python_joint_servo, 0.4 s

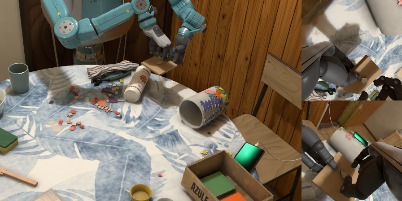R joints 74 8 -63 97 32 -93 53, 545 28 923, 0 0 -100, 97 26 0, 13, tips 18 27 107, 17 66 108, 7 44 67. L joints 36 30 -27 105 72 -67 134, 534 68 899, 26 -97 2, -13 -2 99, 2, tips 16 -38 124, 18 -56 125, 3 -55 125. Torso joints 246. Camera 1779 -902 1904, -64 47 -61, 55 83 7
right.servo_j([1.283, 0.148, -1.097, 1.686, 0.556, -1.622, 0.932])
right.gripper.move(0.013)
right.move_thumb(0.018, 0.027, 0.107)
right.move_index(0.017, 0.066, 0.108)
right.move_middle(0.007, 0.044, 0.067)
left.servo_j([0.628, 0.525, -0.470, 1.831, 1.252, -1.176, 2.347])
left.gripper.move(0.002)
left.move_thumb(0.016, -0.038, 0.124)
left.move_index(0.018, -0.056, 0.125)
left.move_middle(0.003, -0.055, 0.125)
torso.move(0.246)

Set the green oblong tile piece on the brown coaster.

right.servo_j([1.292, 0.145, -1.091, 1.687, 0.563, -1.635, 0.931])
right.gripper.move(0.014)
right.move_thumb(0.017, 0.026, 0.106)
right.move_index(0.017, 0.067, 0.108)
right.move_middle(0.007, 0.043, 0.074)
left.gripper.move(0.001)
left.move_thumb(0.020, -0.069, 0.109)
left.move_index(0.019, -0.036, 0.116)
left.move_middle(0.004, -0.045, 0.119)
